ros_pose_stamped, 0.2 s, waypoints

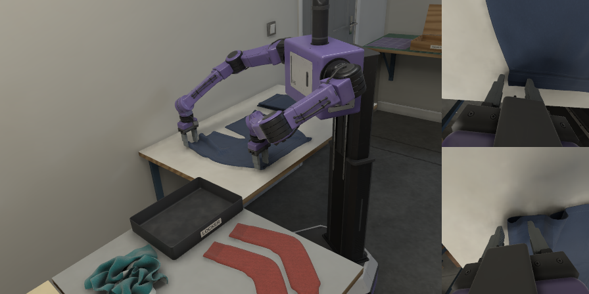R 551 -406 30, -1 -3 -100, -87 -49 3, 52. L 295 -53 30, -6 -3 -100, -87 -49 7, 46. Base. Camera 759 1355 900, -18 -87 -46, -96 25 -10
right_pose: {position: {x: 0.5509, y: -0.4062, z: 0.0301}, orientation: {x: 0.864, y: -0.503, z: 0.002, w: 0.018}}
right_gripper: {position: 0.0518}
left_pose: {position: {x: 0.2954, y: -0.0525, z: 0.0300}, orientation: {x: 0.863, y: -0.503, z: -0.018, w: 0.029}}
left_gripper: {position: 0.0459}
base: {forward: 0.0000, left: 0.0000, turn_left: 0.000}

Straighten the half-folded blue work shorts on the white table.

right_pose: {position: {x: 0.5514, y: -0.4062, z: 0.0239}, orientation: {x: 0.864, y: -0.503, z: -0.009, w: 0.034}}
left_pose: {position: {x: 0.2955, y: -0.0527, z: 0.0239}, orientation: {x: 0.863, y: -0.503, z: -0.017, w: 0.029}}
